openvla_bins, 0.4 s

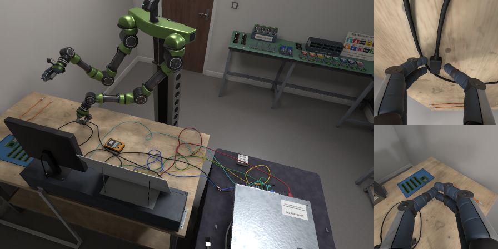R -966 -311 1475, -74 67 -5, -58 -61 54, 0, tips 0 -4 144, 12 5 146, -12 4 146. L -791 -26 1654, -33 53 78, -57 55 -61, 32, tips 0 25 146, 12 -24 147, -12 -24 147. Base. Camera 2107, 8 -70 -70

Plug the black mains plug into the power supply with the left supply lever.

128 128 128 128 128 128 0 128 128 128 128 128 128 128 128 128 128 133 134 128 128 128 64 128 128 128 128 128 128 128 128 128 128 128 128
